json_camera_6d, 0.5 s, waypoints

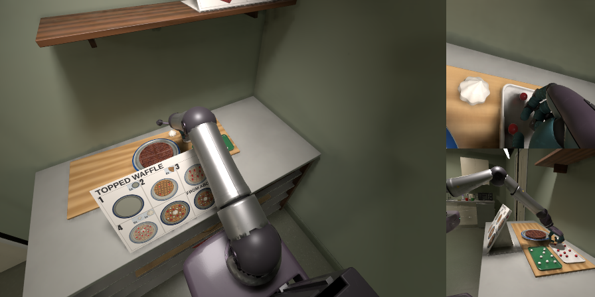R -223 -80 1081, 0 65 76, 6 -76 65, 9, tips 17 30 107, 18 64 108, 7 43 75, -10 40 67, -21 39 59. Base. Camera 807, 0 -65 -76
{"arm": {"position": [-0.223, -0.080, 1.081], "rotation": [-0.998, -0.047, 0.045, 0.065, -0.761, 0.646], "gripper": 0.009, "thumb": [0.017, 0.030, 0.107], "index": [0.018, 0.064, 0.108], "middle": [0.007, 0.043, 0.075], "ring": [-0.010, 0.040, 0.067], "little": [-0.021, 0.039, 0.059]}, "base": [0.000, 0.000, 0.000]}

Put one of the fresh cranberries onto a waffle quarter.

{"arm": {"position": [-0.223, -0.071, 1.092], "rotation": [-0.998, -0.046, 0.042, 0.062, -0.763, 0.644], "gripper": 0.009, "thumb": [0.017, 0.030, 0.107], "index": [0.018, 0.064, 0.108], "middle": [0.007, 0.043, 0.075], "ring": [-0.010, 0.040, 0.067], "little": [-0.021, 0.039, 0.059]}, "base": [0.000, 0.000, 0.000]}
